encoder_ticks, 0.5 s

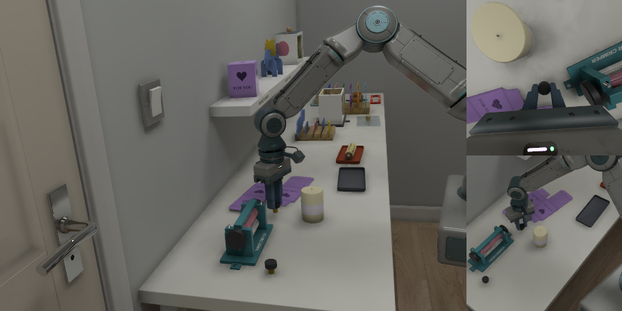R joints 9 45 35 97 -33 49 -128, 583 139 44, 0 0 -100, 21 98 0, 24. Torso joints 544. Base. Camera 122 1201 543, 46 -84 -30, -89 -45 -8
2156,2561,2444,3148,1678,2601,587,24,544,0,0,2048

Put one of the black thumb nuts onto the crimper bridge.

2158,2527,2550,3082,1679,2734,368,0,544,0,0,2048
